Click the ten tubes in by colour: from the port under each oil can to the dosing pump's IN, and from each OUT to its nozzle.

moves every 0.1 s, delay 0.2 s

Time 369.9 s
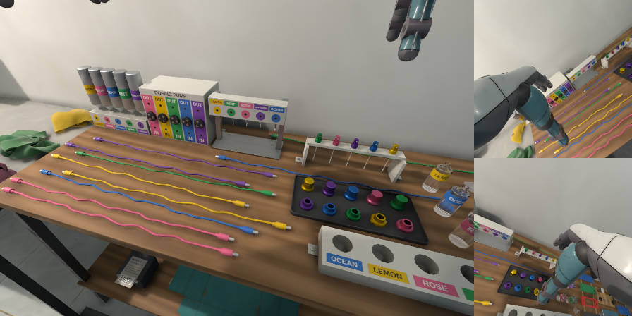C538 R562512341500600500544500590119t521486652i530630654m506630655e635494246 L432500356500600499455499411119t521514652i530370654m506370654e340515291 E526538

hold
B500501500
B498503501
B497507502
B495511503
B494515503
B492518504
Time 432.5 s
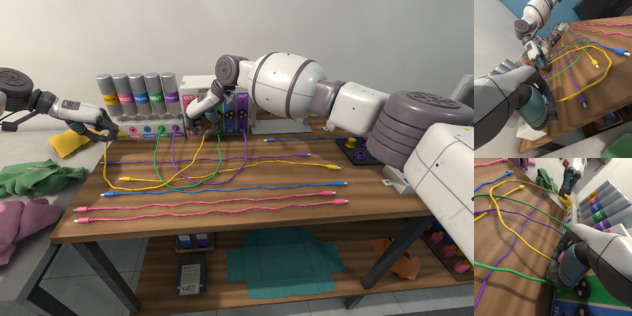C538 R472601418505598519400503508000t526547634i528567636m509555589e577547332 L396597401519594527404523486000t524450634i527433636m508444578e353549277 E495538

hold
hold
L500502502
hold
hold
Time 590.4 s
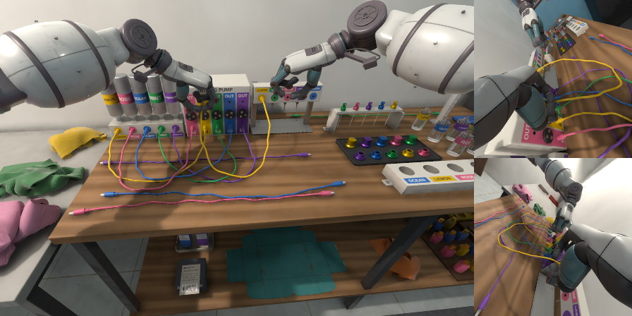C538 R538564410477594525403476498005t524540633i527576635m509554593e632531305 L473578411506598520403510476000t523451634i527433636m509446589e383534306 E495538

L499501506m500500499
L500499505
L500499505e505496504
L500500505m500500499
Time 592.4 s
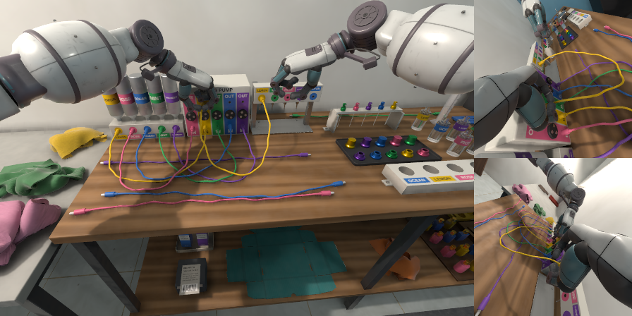C538 R538563410477594525403476498005t524540633i527576635m509554593e632531305 L473579418502598518403506477000t524451634i528433635m509446588e390533310 E495538

L498500510499503504500
R499502502 L496501512500503502500
L496502513500503501500
L497502511
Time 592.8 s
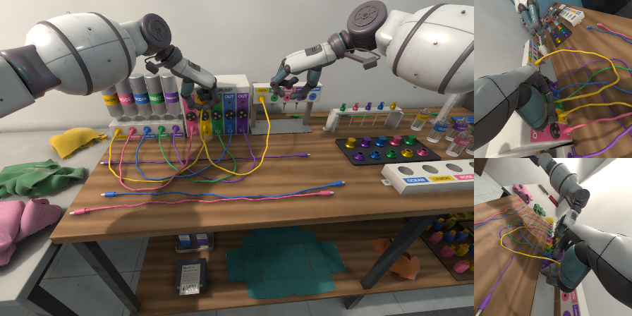C538 R538563410477594525403476498005t524540633i527576635m509554593e632532305 L472579419495598517402498481000t524452634i528434635m509446588e394532313 E495538

L496501511
L496501511500500500500
hold
hold
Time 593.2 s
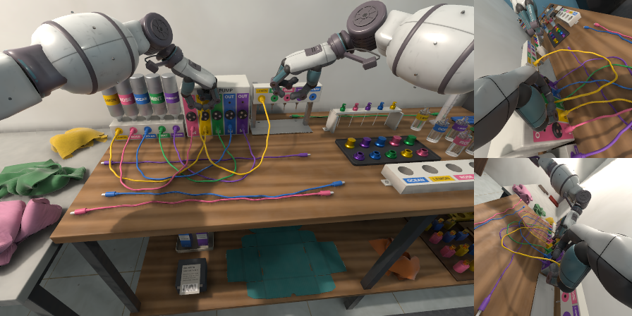C538 R538563410477594525403476498005t524540633i527576635m509554593e632532306 L473579420495598517401498484000t524452633i528434635m509446588e395532314 E495538

L497501509499501501500
L499502508499504502500
L499502509499504502500
L499502511499503502500
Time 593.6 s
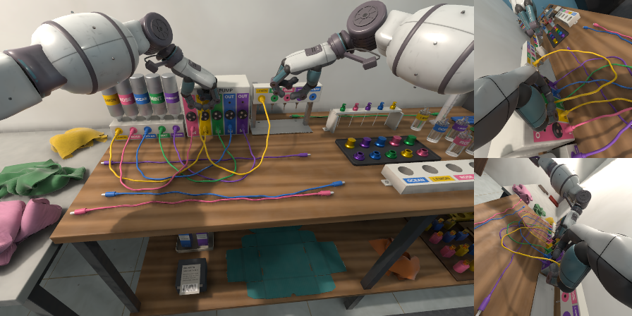C538 R538563410477594525403476498005t524540633i527576635m509554593e632532306 L473579420495598517401497487000t524452633i528434635m509446589e397532314 E495538

L498502511
L497502511
L498501511500500500500
hold
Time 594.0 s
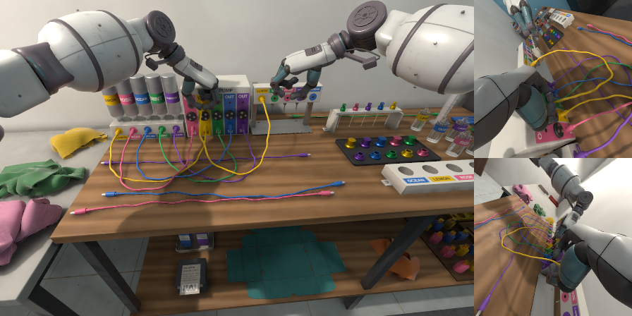C538 R538563410477594525403476498005t524540633i527576635m509554593e632532306 L473579420493598516401495491000t525452633i528434635m509446589e398532315 E495538

L499502511
hold
L498502512
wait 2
L499501506t500495498i500501499e502495501
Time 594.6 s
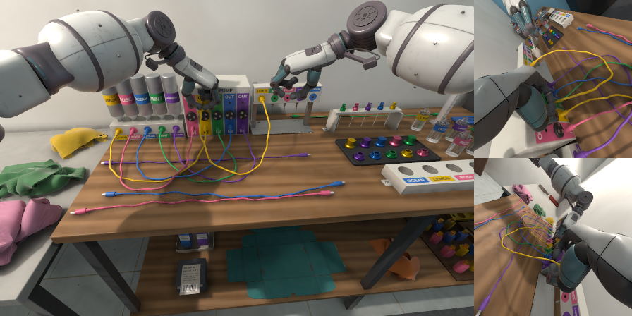C538 R538563410477594525403476498005t524540633i527576635m509554593e632532306 L473579420493598517401495491000t525452633i528434635m509446589e399532316 E495538

L500501501t500499499i500497500m500500502
L501501499t500504499i499493500m500500503
L501501499t500506500i499492501m500500504
L501500498t499506501i499493501
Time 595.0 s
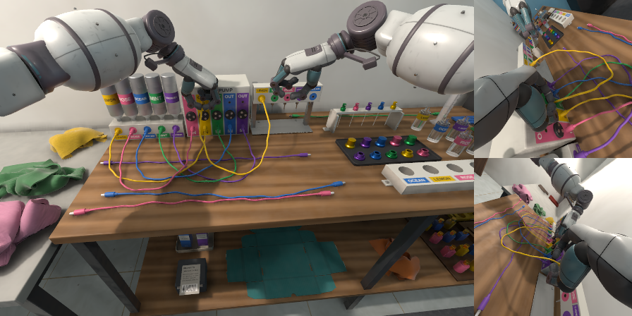C538 R538564410477594525403476498005t524540633i527576635m509554593e632531305 L473579419493598517401495491000t525453633i528431635m509446590e397530313 E495538

L501500496i499497500
L501498494t500501500
L500495493
L500489491
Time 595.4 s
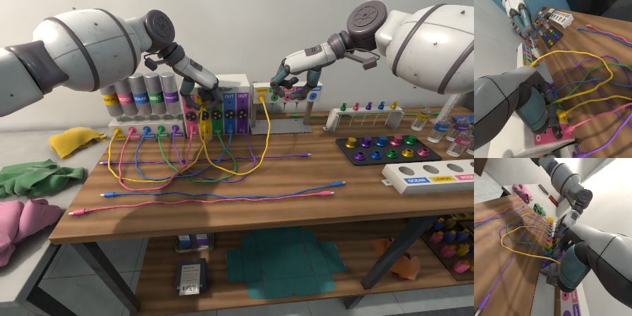C538 R538564410477594525403476498005t524540633i527576635m509554593e632531305 L473579417493598516401495491003t524459634i527425635m509446593e396530313 E495538

L501483487t500501500i500499500
L502475483e488485492
L501472482
R502500499499502500500 L495480486499497500500
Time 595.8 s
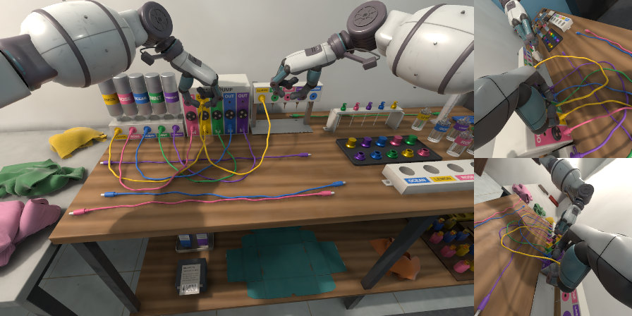C538 R538564410477594525403476498005t524540633i527576635m509554593e632531305 L474572412493598517401495491003t524459633i527424635m509446593e392527310 E495538

R503500498499506500500 L489492492499494499500
R506500498498511500500 L479498495499489498500
R508499497496515500500 L471498493499485498500e472495481
R510498495495517500500 L465497490499483498500e469493478
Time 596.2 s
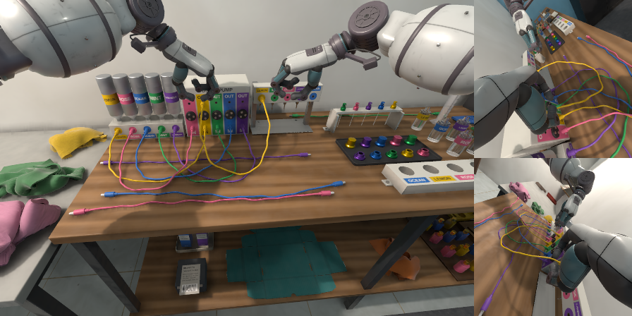C538 R539564409478594525403476504005t524540633i527576635m509554593e633531304 L470567408493599516401495485004t524459633i527424635m509446593e387524308 E495538

R510498494496518500500 L463496489499482498500e468495475
R511499495496519500500 L463497490499481497500e469495474
R511499496495519500500e509492491 L464497491499481497500e472494474
R511501495495519500500e510487487 L463498490499482498500e473495475
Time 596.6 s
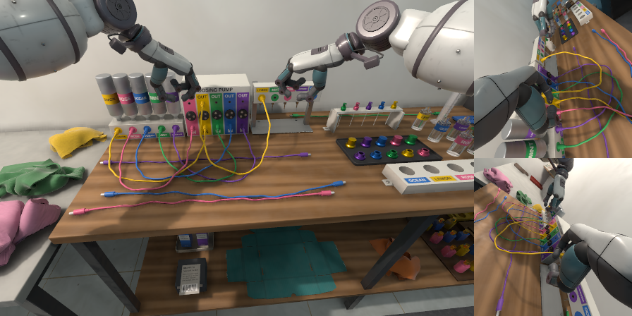C538 R544563407485596523409477534005t524540633i527576635m509554593e641526296 L454565404492599512410498456004t524459633i527424635m509446593e371521296 E495538

R510500496496519500500e509482487 L463497491499482498500e475495474
R510501495496519500500 L463500490499481498500e477495474
R511503495495519500500 L463502490499481498500
R512508494495518499500 L462507489499481498500
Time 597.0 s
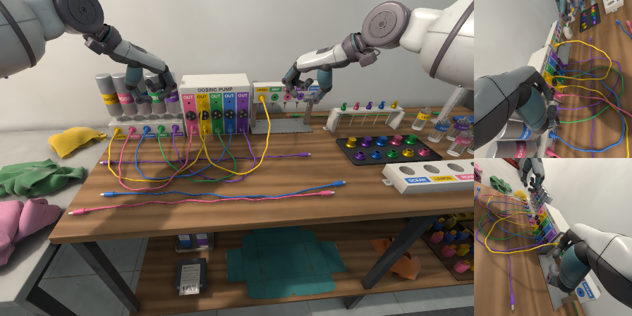C538 R549563405491598519422481559005t524540633i527576635m509554593e645520291 L438564399493599508425500433004t524459633i527424635m509446593e360519285 E495538

R511511494495518499500 L462510490499482498500
R511511494495519500500 L461512490499482498500e481502474
R511511495495519500500 L461512489499481498500e483499475
R512512494496519499500 L461511489499481498500
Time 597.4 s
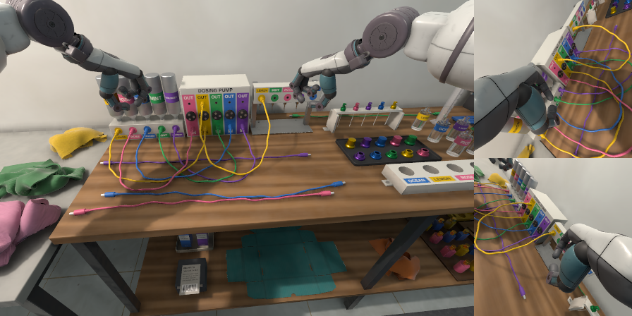C538 R554567402495599514441486580005t524540633i527576635m509554593e647517287 L422568395494600505446501416004t524459633i527424635m509446593e352520273 E495538

R511511494496519499500 L462510489499481498500
R511513495495519500500e500496499 L462514489499481498500
R510515495495518500500e499495500 L463516490499482498500
R509521495496516499500e498498502 L468521492499484498500
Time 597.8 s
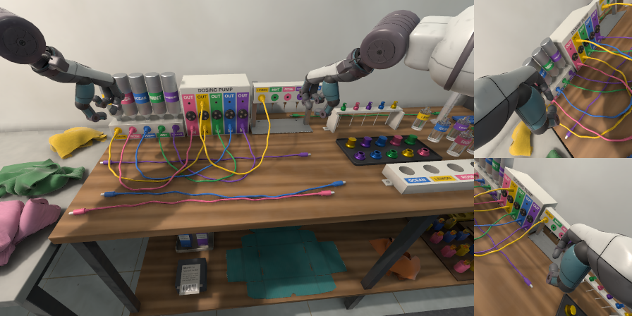C538 R558572400498600509462491592005t524540633i527576635m509554593e648517286 L407572390497600502469501405004t524459633i527424635m509446593e346521266 E495538

R508529496496514499500 L474528493499486499500
R506535498496512500500 L480534495499488499500
R505537498497510500500 L486536496499490499500
R503529498498507499500 L490530497500493500500e498505497
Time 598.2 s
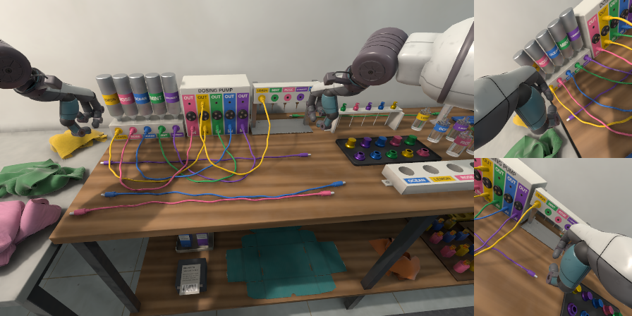C538 R562582398499600503484497599005t524540633i527576635m509554593e648517287 L394582387499600500492500400004t524459633i527424635m509446593e342524258 E495538

R502519499499505499500 L494520498500495500500e499501498
R500509499 L497508499e500501500
L499504499
hold
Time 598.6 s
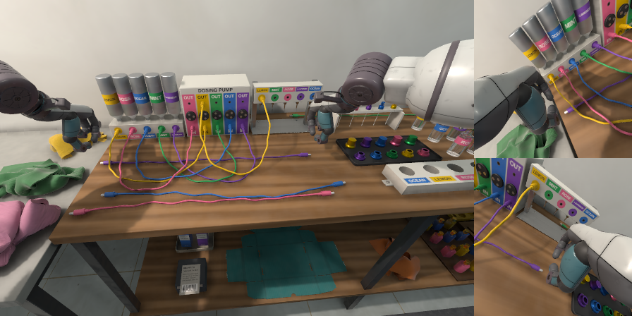C538 R563593397500600500494500600005t524540633i527576635m509554593e646521289 L391594386500600499502499400004t524459633i527424635m509446593e341528256 E495538

hold
hold
R494506500500500498500 L502510500500499504500t500502500i500498500
R486513499501500495500e488496513 L504521499500499509500t500503500i499497500
R478520498501500492500 L505530500499499511500t500503500
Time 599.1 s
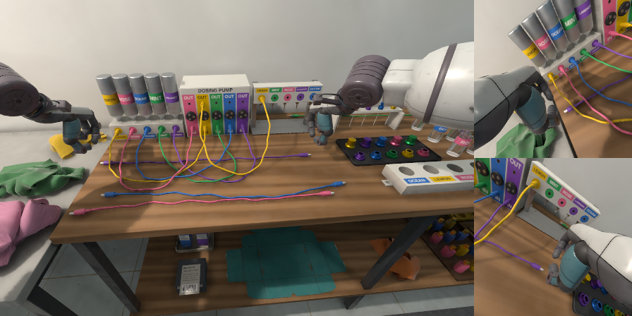C538 R563594397500600500494500600005t524540633i527576635m509554593e646521290 L390594386500600500502500400004t524459633i527424635m509446593e341528257 E495538

R475522498501500491500 L504532500499499510500
R478523498500500492500 L503528500500499507500
R484522499500500494500 L502520499e503503506
R492518499 L506511499
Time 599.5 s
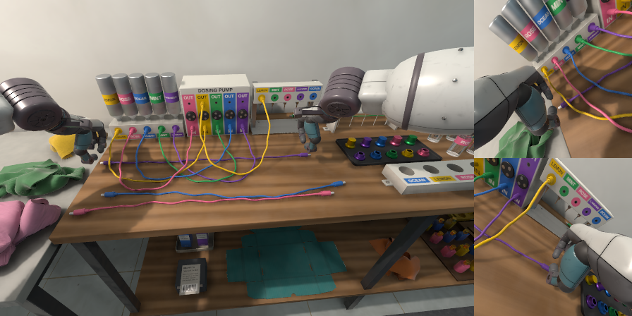C538 R555602396511599501494499600005t524540633i527576635m509554593e638520299 L392607385485599498503499400008t524462633i526421635m509446593e343531262 E495538

R498514499 L511505500
R501510499 L515502500
R501508500t500502500i500498500 L516501501
Rt500505500i500495500 L516501501
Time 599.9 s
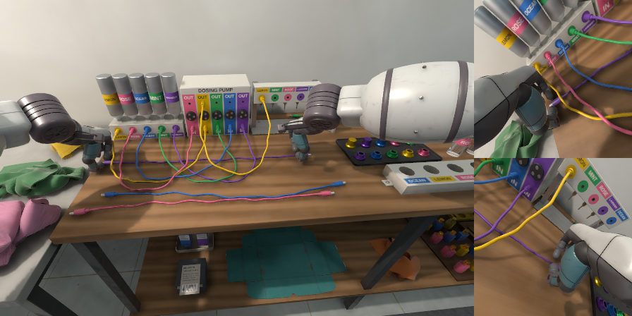C538 R552609396515599501494500600005t524540633i527576635m509554593e635523302 L395611385484599499504499400008t524462633i526421635m509446593e344531264 E495538

R500503500500500499500t500505500i500496501 L516501501
Rt500504500i500496501 L513502501
Rt500503500i500496501 L509502501
Rt500503500i500496501 L504502500
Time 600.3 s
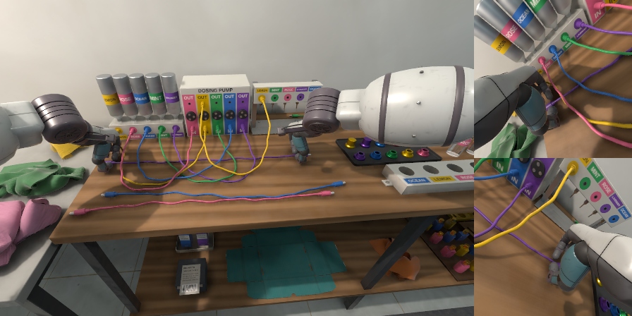C538 R552610396516599502494499600000t524544633i527572635m509554593e635523302 L401611386484599499504500400008t524462633i526421635m509446593e346532267 E495538

Rt500504500i500496501 Li500499501
R500503499t500504500i500496501 L500502500
Rt500499499i501496500 Lt500497500i500501501
Rt501504497i501496498 Lt500495500i500504500
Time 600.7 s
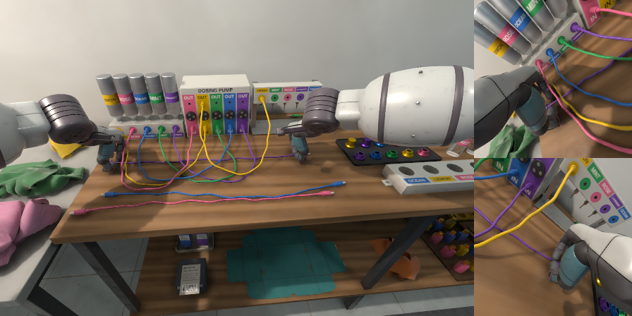C538 R552610396516599502494499600000t524547634i527569635m509554593e635523302 L403611386484599499504500400008t524462633i526421635m509446593e346532268 E495538

Rm500500498
Rt500506498 Lt500497500i500505500
Ri500497499m500500497 Lt500498500i500504501
Rt500506498i500496499 Lt500498500i500504501
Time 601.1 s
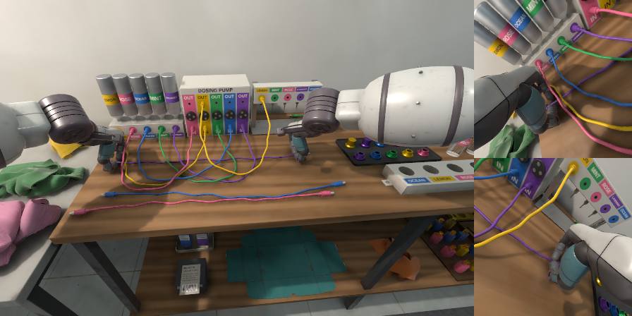C538 R552610396516599502494499600000t525547633i528567634m509554592e635523302 L403611386484599499504500400003t524458633i527424635m509446593e346532268 E495538

Rt500504498i500497499m500500498 Lt500497500i500504501
Lt500497500i501505500
Lt500496500i501505500
Lt500496500i500505500
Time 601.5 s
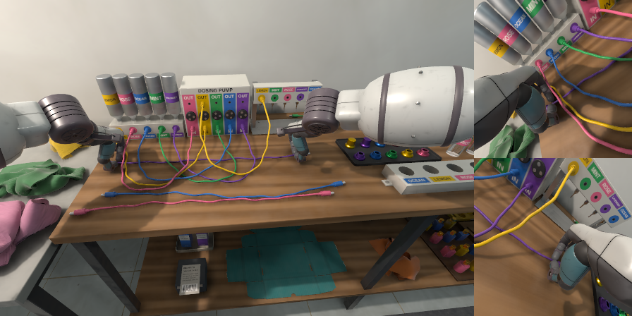C538 R552610396516599502494499600000t524547633i528568634m509554589e635523302 L403611386484599499504500400000t524456633i527429635m509446593e346532268 E495538

Lt500496500i500504500
Lt500495500i500504500
Rt500505498 L499503500t500495499i500501500
Ri500496499 Lt501496497i501504498m500500499
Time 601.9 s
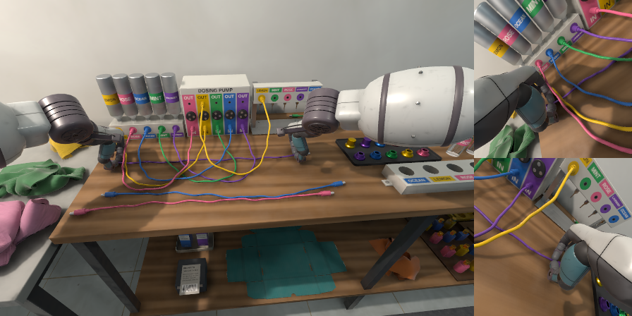C538 R552610396516599502494499600000t524547633i528568634m509554589e635523302 L403611386484599499504500400000t524453634i527433636m509446593e346532268 E495538

R500502500t501506498i501495499m500500499 L499503500t501496497i501505498m500500498
R500499500t500504498i500497499 L499499500
R499494500e499493500 L501494500m500500498e501494501
R497483499m500500501e500489500 L503483500m500500498e500490499
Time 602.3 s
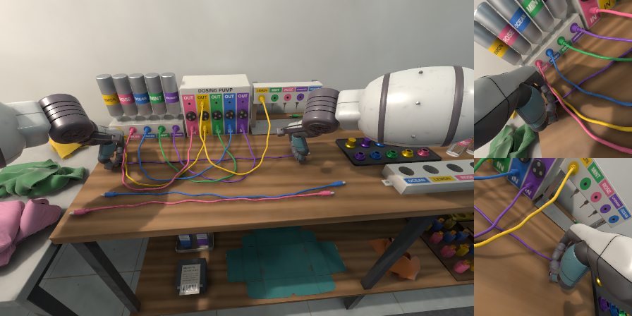C538 R552610396516599502494499600000t525547634i528567635m509554588e635523302 L403611386484599499504500400000t524452634i528433635m509446592e346532268 E495538

R495471497500499500500e502487497 L506472498500501500500e500489499
R498467489501496500500e508486489 L510467489499504500500m500500498e498488494
R501467480501492500500m500500499 L514466480499507501500m500500498
R506470469501488500500 L517469468499511501500
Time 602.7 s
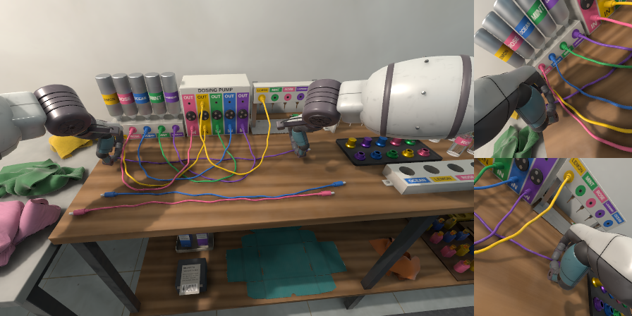C538 R550601395516599502493499600000t524547634i527568635m509554589e636518299 L405603385484599499503499400000t524453634i528434636m509446589e346527266 E495538

R510473462501485500500 L520473461499514501500
R512475459502484500500e532498460 L520475457498515501500e487492475
R512475458502483500500e532499457 L520474457498515501500e490492476
R512475458501483500500e531503456 L520475457498515501500m500500501e491493476
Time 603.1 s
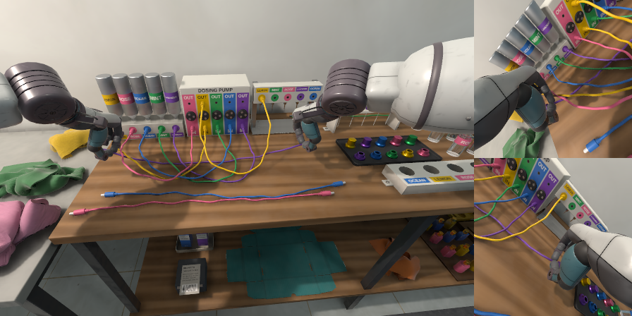C538 R553589382516599508475497597000t524547634i527568635m509554588e648516285 L413590371482598501485498401000t524453634i528434636m509445588e341524257 E495538

R512475460501483500500m500500501e529511457 L520475459498515501500e493495479
R512477467501484500500e525516461 L522476466497515501500e496493487
R512478477501483500500 L526478477497515501500e500492498
R511481496500483500500 L532481497497516501500e509487517
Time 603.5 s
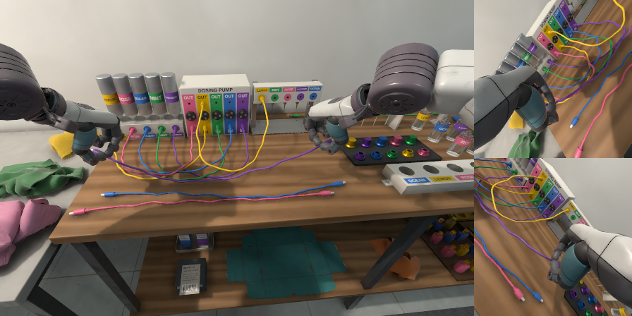C538 R558578365514598515452493587000t524547634i527568635m509554588e660520268 L421579354481598504464496407000t524453634i528434636m509446588e338522248 E495538

R510483514501483501500 L537483516498516501500
R510485525501483502500 L540485527498516501500
R511485529501482501500 L541485530498516502500
R511484528502482501500 L542484530499516502500e528484543
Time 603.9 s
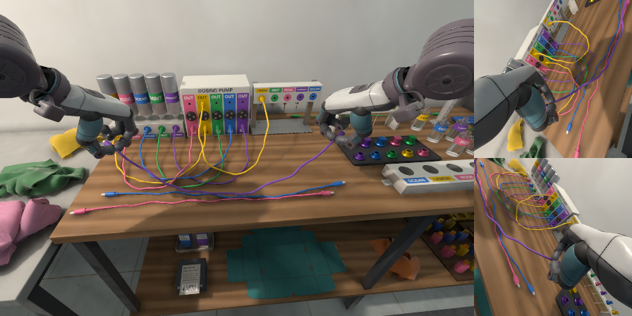C538 R562570365509598520432491573000t524547634i527568635m509554589e663521262 L435571354480598506444493418000t524453634i528434636m509446589e344516259 E495538

R510484527502483501500 L541485530500515501500e529485540
R509488527502484501500 L541487529500515500500e529491538
R505491527502484502500 L541491529501515499500e529495536
R502496527502486502500 L540498530502513498500
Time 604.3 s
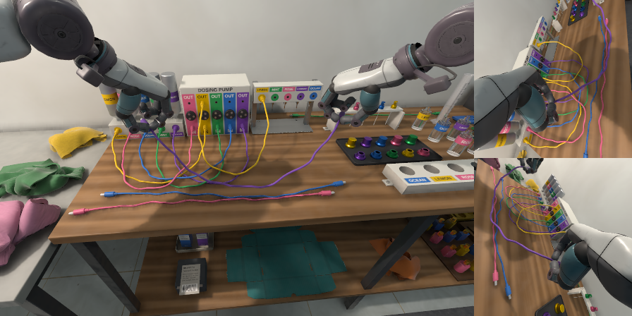C538 R566563377502597524416489553000t524547634i527568635m509554589e661520267 L452564367479597509427490433000t524453634i528434636m509446589e356510277 E495538

R498500526502487503500 L539502529502512497500
R497504525502488503500 L540506528502512497500
R496504526502488503500 L540506529503512496500e529510530
R496503526502488502500 L540506528503512496500e528510527
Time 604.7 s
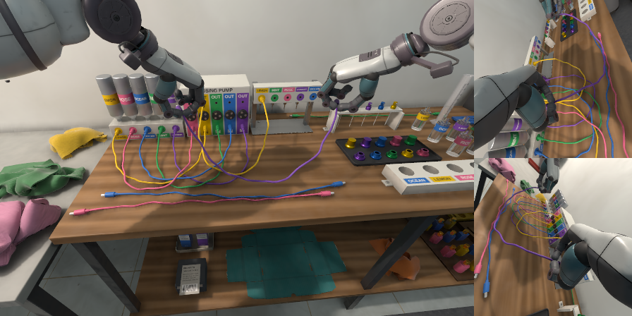C538 R566562388493596526407485534000t524547634i527568635m509554589e656522276 L470564379484598514415493448000t524453634i528434636m509446589e369512291 E495538

R496504525502488502500 L539507528503511496500e529513527
R495503525502488503500 L539506528503511496500e531515526
R496504525502488503500 L539507529503512496500e533518526
R496505525502489502500e479505526 L538507528503511495500t501494497e533518524
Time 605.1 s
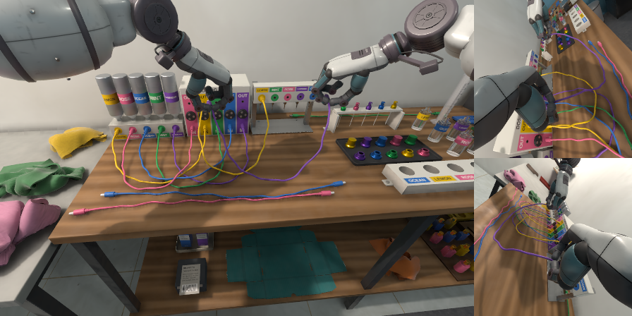C538 R564563399485595526403481516000t524547634i527568635m509554589e649525286 L488566392492598520407499464000t524453634i528434636m509446589e382517303 E495538

R496507525501491502500e478504525 L533508527503510494500i501505497
R496509523501494501500 L521510524504509491500t501493497m500500499
R497512520501496501500 L509514521504507488500t501494497
R498511515 L501513516504504488500t500496498i500503498
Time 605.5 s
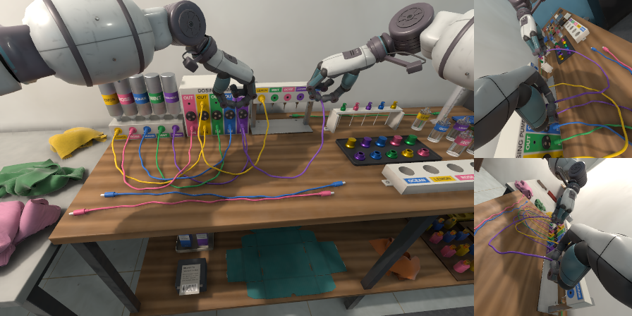C538 R562566410477594525403477501000t524547634i527568635m509554589e640528297 L503570403503597523402508479000t524452634i528434635m509446589e394527312 E495538

R499508510 L498509510503502491500m500500501
R500503504 L498504504
Rm500500499 L500501500501500498500i501504498
hold
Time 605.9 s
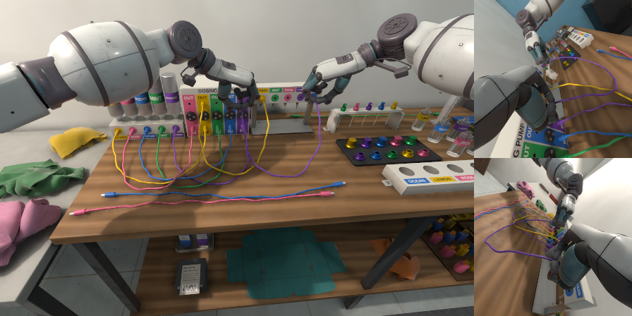C538 R561571415476594525403476498000t524547634i527568635m509554589e636530301 L505575409518595527404522485000t524452634i528434635m509446588e394537312 E495538

Lm500500499
hold
hold
R500500500
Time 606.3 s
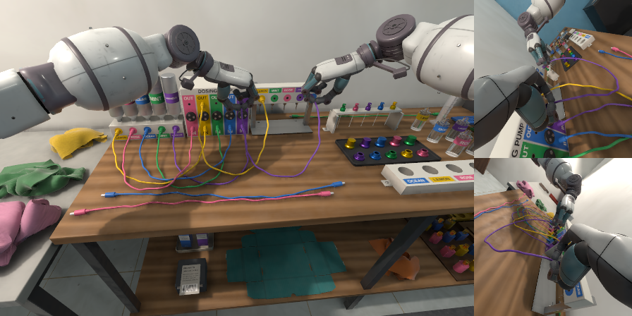C538 R561571415476594525403476498000t524547634i527568635m509554588e636530301 L505575410519594528404523485000t524452634i528434635m509445588e393538312 E495538

hold
R499501501499500499500 L501500501499500501500
R496504503498500497500 L503503504497498503500
R493506506497501494500 L506505507496496505500
R491507508496502493500 L508506509496496506500
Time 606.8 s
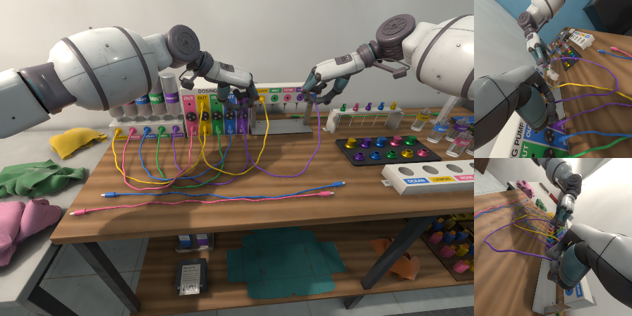C538 R561571416477594525403477499000t524547634i527568635m509554588e635530302 L505575410518595527404522485000t524452634i528434635m509446588e395537313 E495538

R491507508496502492500 L507506509496496506500
R494509509496501493500 L505508510495496506500
R496509510497501494500e482491514 L502508511496496506500
R498506510498501496500e486494510 L500506510e512494505
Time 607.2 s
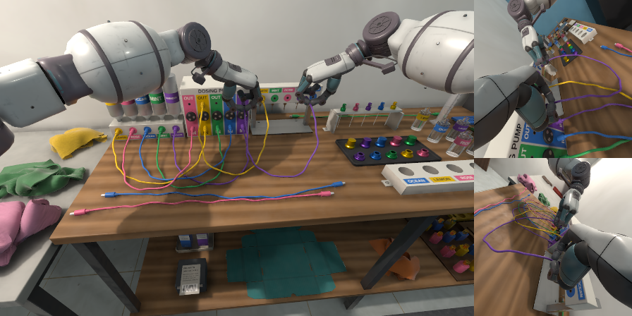C538 R558574419488597519401487502000t524547634i527568635m509554588e628527308 L507578413508597521403513478000t524452634i528434635m509446588e403533317 E495538

R499502507 L499503507
R499500505 L499500506500500500500
R500499505 L500500505
R500500505 L500500505
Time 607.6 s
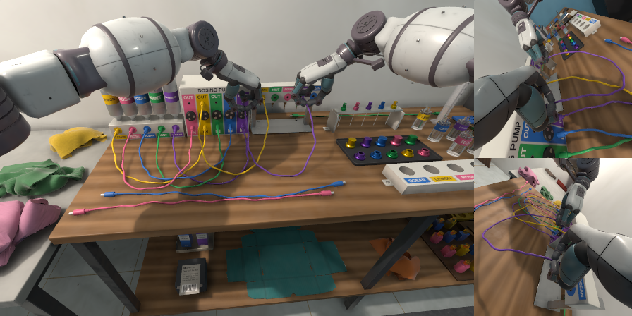C538 R558576422492598517400491503000t524547634i527568635m509554588e624525311 L507579417504598518403508475000t524452634i528434635m509446588e407532318 E495538

R500501505 L500501504
R499500504 L499500504
R499500503 L499500503
hold
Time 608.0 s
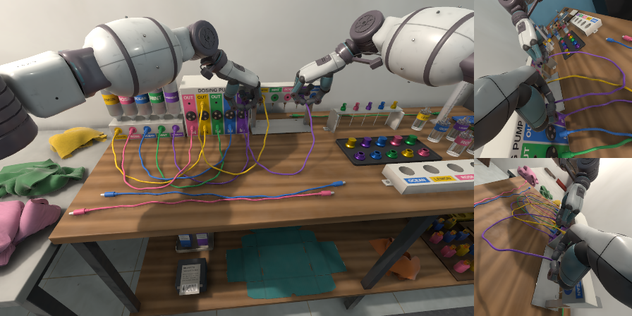C538 R558576424492598517400492503000t525547634i528568635m509554588e622526312 L507579419504598518403508475000t524452634i528434635m509446588e409532319 E495538

hold
hold
R501501504 L499501503
R500501505m500500501 L499501504
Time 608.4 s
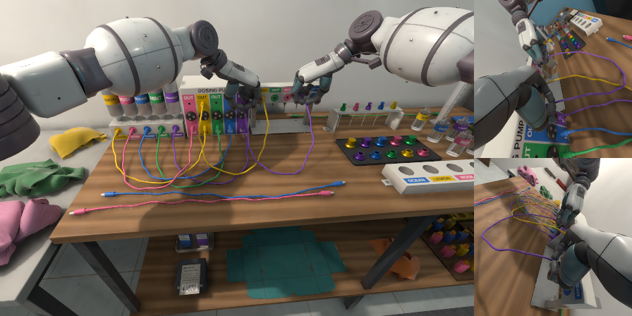C538 R557576424492598517400492503000t525547633i528568635m509554588e622526313 L507579419504598518403508475000t524452634i528434635m509446588e409532319 E495538

R500501506 L499502505
L499502505m500500501
R501502506
hold
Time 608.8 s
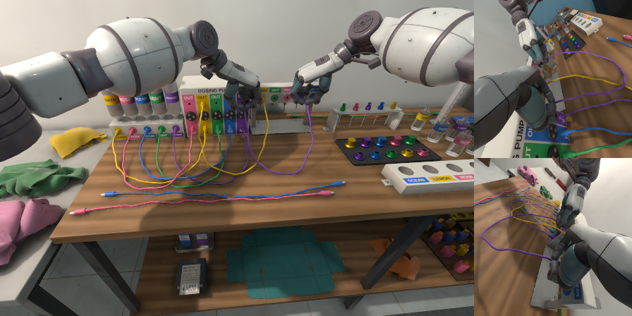C538 R557576425492598517400492503000t525547633i528568635m509554589e621526314 L507579420504598519403508475000t524452634i528434635m509446588e410533320 E495538

hold
hold
R500501498
R501501492 L498501504
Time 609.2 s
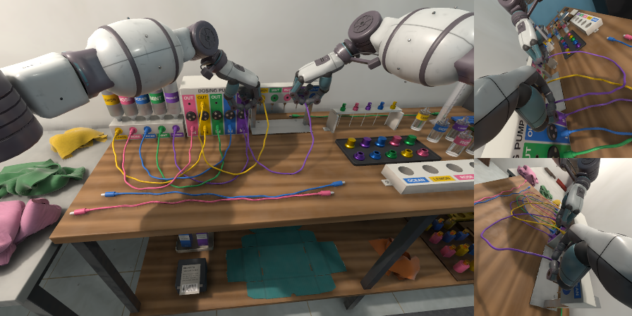C538 R557576425492598517400492503000t526547633i527568635m509554589e621526314 L507579420504598519403508476000t525453634i528434635m509446589e410533320 E495538

R501501493
R499500497t500505498i501495498
R498500501t500506498m500500499
R498501503t500506497i501494497m500500498
